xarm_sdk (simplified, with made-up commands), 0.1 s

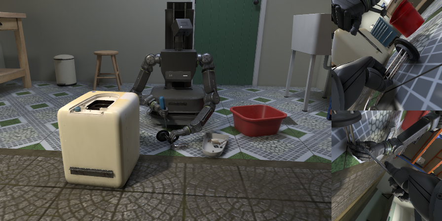R 538 -86 203, 96 11 -27, -15 98 -14, 0, tips 54 82 66, 19 39 47, 5 26 51, -8 22 49, -23 31 59. L 513 -41 27, 20 -48 -85, -22 83 -52, 0, tips 14 -32 103, 17 -47 105, 4 -42 104, -11 -42 101, -23 -47 91. Base. Camera 2111 3 779, -95 -5 -31, -5 100 0
right.set_servo_cartesian([538.4, -86.3, 203.2, -153.5, 72.3, -146.0])
right.set_gripper_position(0)
right.move_thumb(53.8, 81.8, 65.5)
right.move_index(19.1, 39.2, 47.2)
right.move_middle(5.4, 25.6, 51.0)
right.move_ring(-7.8, 21.7, 48.8)
right.move_little(-22.7, 30.8, 59.2)
left.set_servo_cartesian([513.3, -40.8, 27.4, -148.9, 3.6, -163.0])
left.set_gripper_position(0)
left.move_thumb(13.6, -31.9, 103.5)
left.move_index(17.4, -47.0, 104.8)
left.move_middle(3.7, -41.5, 103.9)
left.move_ring(-11.0, -42.1, 100.7)
left.move_little(-23.3, -46.7, 91.0)
base.move(0.0, 0.0, 0.0)

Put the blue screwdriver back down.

right.set_servo_cartesian([538.5, -86.4, 202.9, -153.6, 72.2, -146.1])
right.move_thumb(53.7, 80.8, 66.5)
right.move_index(19.3, 41.5, 46.4)
right.move_middle(4.4, 28.0, 48.7)
right.move_ring(-9.1, 23.9, 44.1)
right.move_little(-23.0, 32.0, 56.4)
left.set_servo_cartesian([512.1, -40.5, 22.7, -148.6, 3.9, -163.3])
left.move_thumb(12.8, -67.9, 82.3)
left.move_index(15.4, -20.7, 90.4)
left.move_middle(4.7, -24.5, 90.9)
left.move_ring(-9.7, -39.8, 99.4)
left.move_little(-23.2, -46.6, 90.9)
base.move(0.0, -0.1, 0.0)
